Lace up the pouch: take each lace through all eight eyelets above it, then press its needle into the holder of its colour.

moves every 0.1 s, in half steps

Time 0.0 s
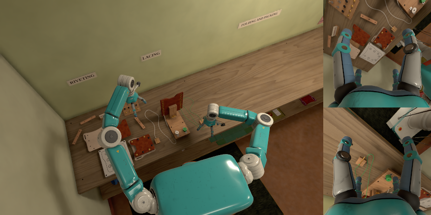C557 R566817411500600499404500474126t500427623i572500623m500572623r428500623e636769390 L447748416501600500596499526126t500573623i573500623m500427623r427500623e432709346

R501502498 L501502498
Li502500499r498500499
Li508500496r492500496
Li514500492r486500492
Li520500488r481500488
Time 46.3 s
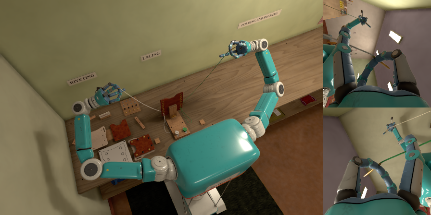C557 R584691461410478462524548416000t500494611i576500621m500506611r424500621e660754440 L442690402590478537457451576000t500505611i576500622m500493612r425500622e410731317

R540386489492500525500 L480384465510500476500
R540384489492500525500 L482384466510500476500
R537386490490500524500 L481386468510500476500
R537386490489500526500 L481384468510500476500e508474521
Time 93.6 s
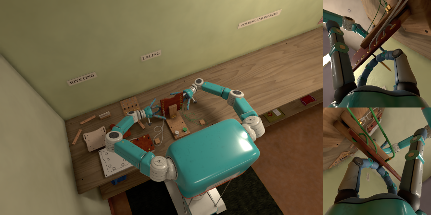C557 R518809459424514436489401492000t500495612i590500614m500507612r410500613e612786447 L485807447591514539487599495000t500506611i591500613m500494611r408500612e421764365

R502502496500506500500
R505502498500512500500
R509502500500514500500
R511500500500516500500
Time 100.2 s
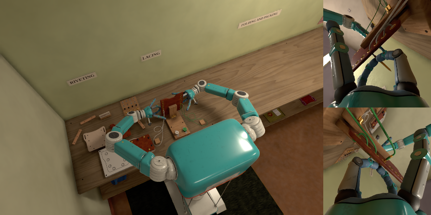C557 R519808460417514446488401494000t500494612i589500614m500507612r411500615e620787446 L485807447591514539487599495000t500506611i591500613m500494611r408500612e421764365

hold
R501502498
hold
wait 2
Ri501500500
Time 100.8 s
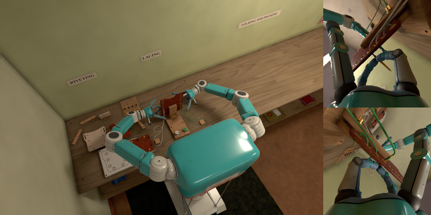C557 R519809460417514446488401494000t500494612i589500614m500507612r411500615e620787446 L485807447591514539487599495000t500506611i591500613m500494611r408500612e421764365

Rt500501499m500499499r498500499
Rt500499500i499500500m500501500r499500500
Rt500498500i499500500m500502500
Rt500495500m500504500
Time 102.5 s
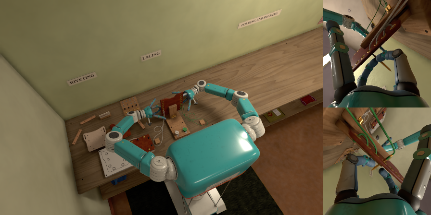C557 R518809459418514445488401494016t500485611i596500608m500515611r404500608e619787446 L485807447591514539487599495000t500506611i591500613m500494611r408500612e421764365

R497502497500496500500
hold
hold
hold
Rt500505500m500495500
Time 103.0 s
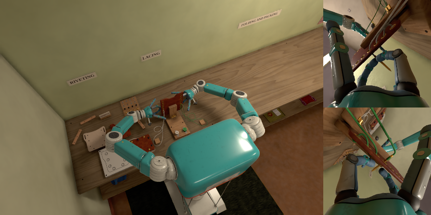C557 R518809459419514443488401493016t500485611i596500608m500515611r404500608e618787447 L485807447591514539487599495000t500506611i591500613m500494611r408500612e421764365

hold
Rt500505500m500495500
Rt500505500m500495500
Rt500505500m500495500
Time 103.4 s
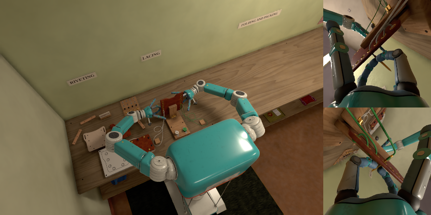C557 R518809459419514443488401493005t500491611i596500608m500510611r404500608e618787447 L485807447591514539487599495000t500506611i591500613m500494611r408500612e421764365

Rt500505500m500495500
Rt500501500m500498499
Rt500501498i499500501m500497497r502500502
Rr504500503
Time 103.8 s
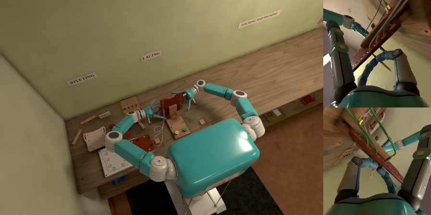C557 R518809459419514443488401493001t500493611i596500609m500507612r404500609e618787447 L485807447591514539487599495000t500506611i591500613m500494611r408500612e421764365

Rt500503498i498500502m500496497r504500504
Ri498500502m500497499r504500503
hold
Ri497500503
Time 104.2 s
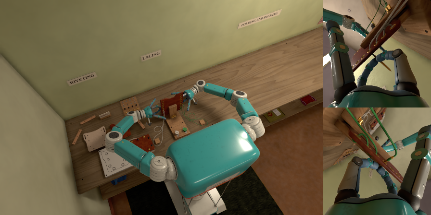C557 R518809459419514443488401493000t500494611i594500610m500507612r409500613e618787447 L485807447591514539487599495000t500506611i591500613m500494611r408500612e421764365

Ri496500503m500497498r501500501
hold
hold
hold
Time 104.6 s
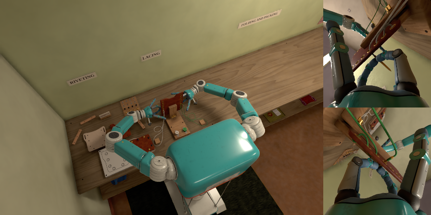C557 R518809459419514443488401493000t500494611i590500613m500507612r410500613e618787447 L485807447591514539487599495000t500506611i591500613m500494611r408500612e421764365

hold
hold
hold
hold
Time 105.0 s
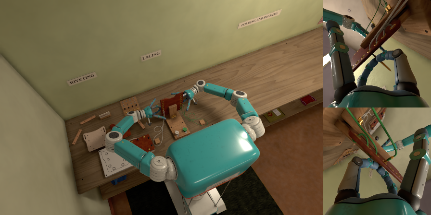C557 R518809459419514443488401493000t500494611i590500613m500507612r410500614e618787447 L485807447591514539487599495000t500506611i591500613m500494611r408500612e421764365

hold
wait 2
R503500503502508501500
R504498511502516501500
R502498516500520500500
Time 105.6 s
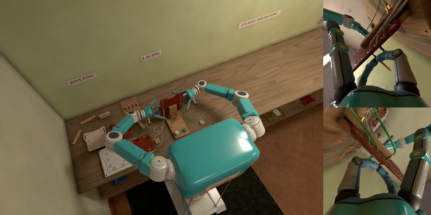C557 R518809460416514448488401493000t500494611i590500613m500507612r410500614e621787446 L485807447591514539487599495000t500506611i591500613m500494611r408500612e421764365

R496500520500522500500
R492502523500520500500
R492500525500514500500
R493500525500508500500
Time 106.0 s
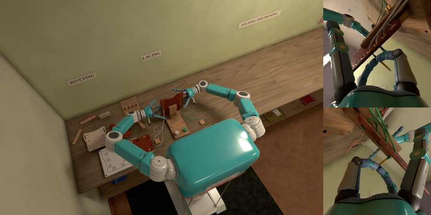C557 R516808466409514460487401496000t500494611i590500613m500507612r410500614e623788446 L485807447591514539487599495000t500506611i591500613m500494611r408500612e421764365

R496500524
R503500519
R509502510
R511502500
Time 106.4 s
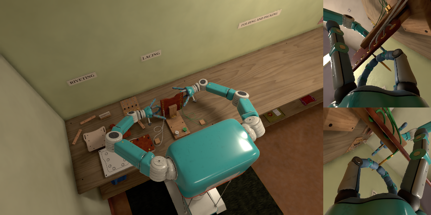C557 R517808470409514461487401496000t500494611i590500613m500507612r410500614e621787446 L485807447591514539487599495000t500506611i591500613m500494611r408500612e421764365

R512502492
R512500483
R511500479
R510502476
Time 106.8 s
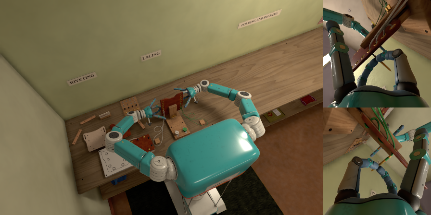C557 R519808468409514462487401496000t500494611i590500613m500507612r410500614e625788446 L485807447591514539487599495000t500506611i591500613m500494611r408500612e421764365

R510502472
R511502474
R510500478
R507502483
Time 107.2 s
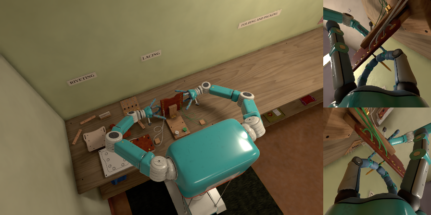C557 R521808463409514461487401496000t500494611i590500613m500507612r410500614e629788444 L485807447591514539487599495000t500506611i591500613m500494611r408500612e421764365

R506502487
hold
hold
R500500496
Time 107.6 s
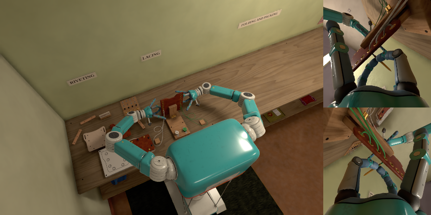C557 R522809462409514461487401496000t500494611i590500613m500507611r410500614e630788444 L485807447591514539487599495000t500506611i591500613m500494611r408500612e421764365

hold
R503500499m500495497 L499500497t500497498
R506498511501500498500t500503498i497500502m500494496r502500502 L488498503501500503500t500496497i500500499m500505497r501500501
R512492523504500495500t500504497i496500503r504500503 L476492509499500506500i499500501r503500502
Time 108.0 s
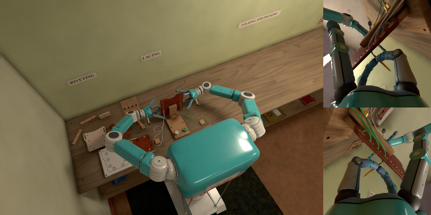C557 R522808463409514461486401496000t500494611i589500614m500507611r410500614e630788444 L483807447591515539486599495000t500506611i590500614m500493612r408500612e421764365

R523482532511498494500i495500503m500494496 L464480508503502512500t500496497i498500502r504500503
R532470536519496495500i495500503 L454468502512504518500m500506496
R537454531541492500500i495500503r502500501 L452456495529508530500i499500501r504500503
R537444525560486507500e525462508 L456446490547514538500i499500501
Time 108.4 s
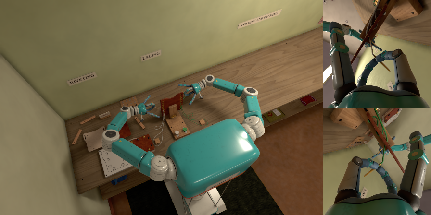C557 R528802470411524462484404478000t500494611i584500617m500507611r414500617e633780447 L474800448589524539472596506000t500506611i588500615m500493612r412500615e419756363

R536440518568482514500i496500502r502500501 L462440488558520538500
R535440515568478519500i497500502r504500502 L462440486563522536500r501500500
R536438513568476525500 L466438483564524532500
R535438509566476529500i498500501r504500502 L469438480564524528500
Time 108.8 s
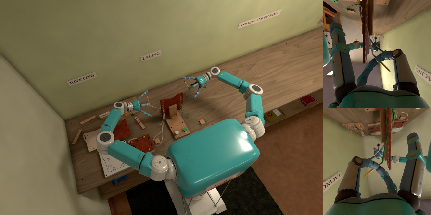C557 R536788474413531462504427432000t500494611i580500619m500507611r417500618e638774448 L466787445587531538452571551000t500506611i587500616m500493612r415500617e415748356

R535440504566476529500 L474440480567524527500r503500502
R532442501566476529500 L476442479567524527500t500497498m500507495r505500503e489480471
R530442500566476529500 L479444478566524529500
R531440498566476529500r502500501 L480440476566524529500
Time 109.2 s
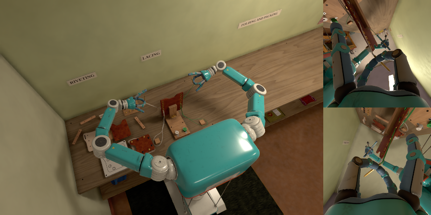C557 R544773476413531462533479408000t500494611i579500620m500507611r420500619e642772447 L459772440587531538455518588000t500506611i587500616m500493612r419500619e412744349

R535434494566476529500 L480434472567524527500
R539426491564478528500 L479426469563522525500
R542410490552482525500 L477412462552518520500
R545400487539486521500 L477400457540514513500
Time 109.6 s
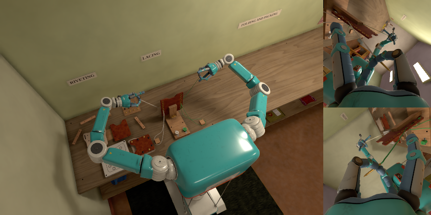C557 R552755474412530462546526415000t500494611i579500620m500507611r421500620e646767446 L454754433587531538470472591000t500506611i587500616m500493612r420500620e410740341

R544404484522492520500 L481404459528508501500
R538416482504496521500 L488416462518504488500
R526442485497498516500 L492442473510502487500e499486473
R516466489495500511500 L495466482507502490500e500488485
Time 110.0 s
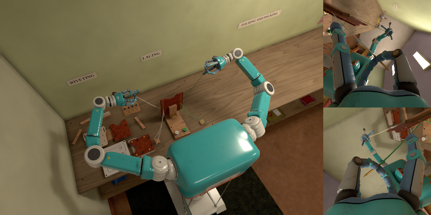C557 R560739471410520461544537418000t500494611i579500620m500507611r421500620e650763445 L452738426590521539471462588000t500506611i587500616m500493612r420500620e410736334

R507484494 L498484490
R503496497499500502500
hold
hold
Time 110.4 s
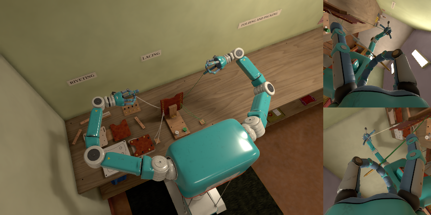C557 R560737471410518461543536417000t500494611i579500620m500507611r421500620e651763445 L452736425590519539471462588000t500506611i587500616m500493612r420500620e410735333

hold
hold
hold
hold
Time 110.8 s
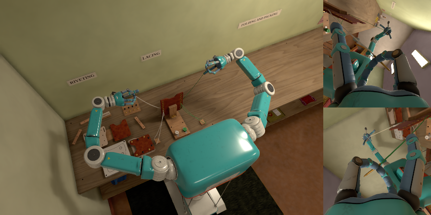C557 R560737471410518461543536417000t500494611i579500620m500507611r421500620e651763445 L452736425590519539471462588000t500506611i587500616m500493612r420500620e410735333

hold
hold
hold
hold
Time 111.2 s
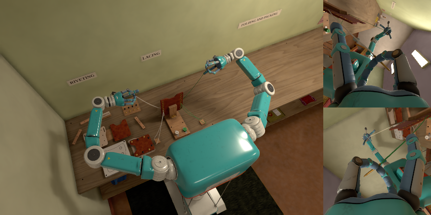C557 R560737471410518461543536417000t500494611i579500620m500507611r421500620e651763445 L452737425590519539471462588000t500506611i587500616m500493612r420500620e410735333

hold
hold
Lt500498499m500508494r501500500
hold
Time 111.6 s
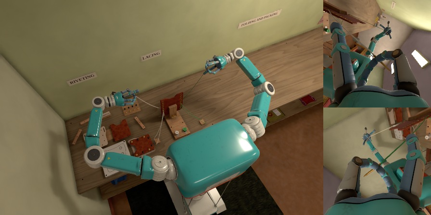C557 R560737471410518461543536417000t500494611i579500620m500507611r421500620e651763445 L452737425590519539471462588000t500506611i587500616m500494612r420500620e410735333

hold
hold
Lt500496497m500506495
hold
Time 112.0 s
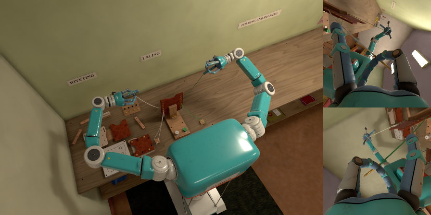C557 R560737471410518461543536417000t500494611i579500620m500507611r421500620e651763445 L452737425590519539471462588000t500507612i587500616m500494611r421500620e410735333

hold
hold
hold
R506490496501500503500 L499488493503500499500
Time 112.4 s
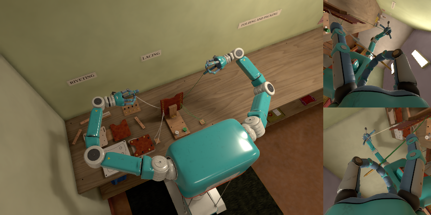C557 R560737471410518461543536417000t500494611i579500620m500507611r421500620e651763445 L452737425590519539471462588000t500507612i587500616m500494611r421500620e410735333

R512476492501500507500 L497476486504500495500
R519464486500498509500 L496464479508500492500
R522456484502498512500 L494456473509500493500
R524450484501500513500 L493450471510500491500
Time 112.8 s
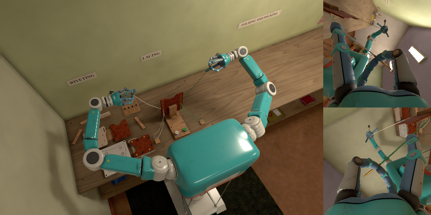C557 R564728468409511460541540418000t500494611i579500620m500507611r421500620e652762444 L450727421591512540468458585000t500507612i587500616m500494611r421500620e409734329

R526446485500500515500 L493444471511500490500
R529440484499500517500 L492440468511502490500
R531434483499500517500 L491434466512502488500t500495496m500505496
R534428482500500520500 L489428465513500486500
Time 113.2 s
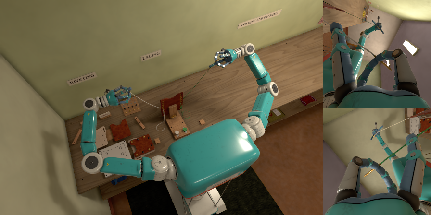C557 R570716466408501461536544418000t500494611i579500620m500507611r421500620e655760443 L449715415592502539466454582000t500507612i587500616m500494611r421500620e410732324

R535422480499500522500 L489422465513500484500
R537414481498500521500 L487414464514500482500
R538406484497500523500 L486406461514500482500
R539396484493500525500 L483396460513498480500e506478485
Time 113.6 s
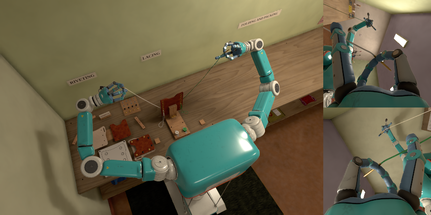C557 R579694462409484461527548417000t500494611i579500620m500507611r421500620e656756443 L445693406591485539459451577000t500506611i587500616m500494611r421500620e410730320

R540390483492500525500 L480390461512498477500
R542386483489500526500 L482384462511500474500
R541384485489500526500 L481384463511500474500
R538384488489500526500 L482384466511500474500
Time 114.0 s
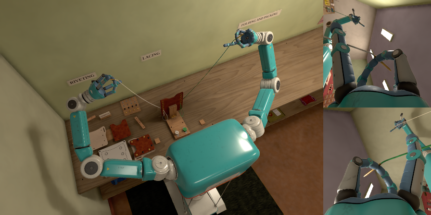C557 R588667459414464463518546413000t500494611i579500620m500507611r421500620e654749444 L441666397586465537449453572000t500506611i587500616m500494611r421500620e411726319

R538382488489500526500 L482382466511500474500
R538382488489500526500 L482380466511500474500
R537382490489502526500 L481382468511500474500e511468524
R536380492489502526500 L482380471511500474500e516462529
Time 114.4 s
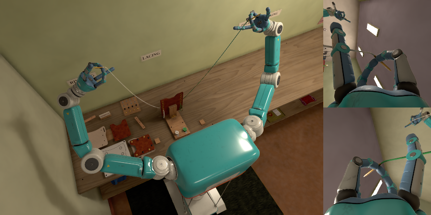C557 R596640458423445467509541409000t500494611i579500620m500507611r421500620e650736445 L436639390577446533441457569000t500506611i587500616m500494611r421500620e413721324

R534384493489500526500 L484382471511500474500
R528394495490500524500 L484392476510500476500
R523408497491500520500 L484406482509498480500
R516434498494500515500 L490432487506498485500
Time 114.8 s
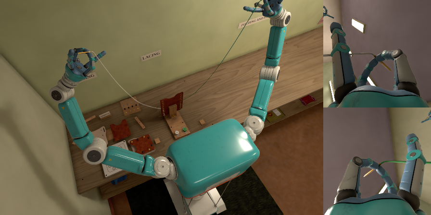C557 R602618457433431471504536407000t500494611i579500620m500507611r421500620e643722444 L432617386568432529434462566000t500506611i587500616m500494611r421500620e418712332

R510460498496502509500 L497460492504500491500
R494488499499502502500 L505488504501500498500
R475512502502500494500 L515512520498500506500
R449532506506500487500 L529532539495500511500
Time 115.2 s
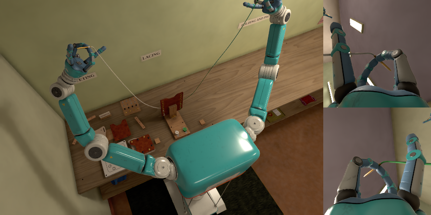C557 R599616458432432472503536407000t500494611i579500620m500507611r421500620e640718443 L434615388568433529435462566000t500506611i587500616m500494611r421500620e420709335

R429544508508500482500 L543546556492500518500
R413556510510500476500 L555558570490500524500
R403568513511500474500 L561566576488500528500
R403574513512498472500 L560574578488500528500
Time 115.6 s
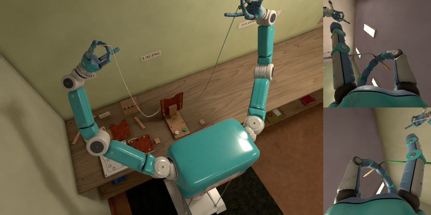C557 R578629460422447467510542410000t500494611i579500620m500507611r421500620e635721446 L446628405579448534442457569000t500506611i587500616m500494611r421500620e420710341

R406576511512498472500 L559578576488498528500e509500526
R410580511511498474500 L554582571489498526500e508500523
R414586513511500474500 L552586566491500526500m500505497
R422592514511500474500 L546592566489500526500
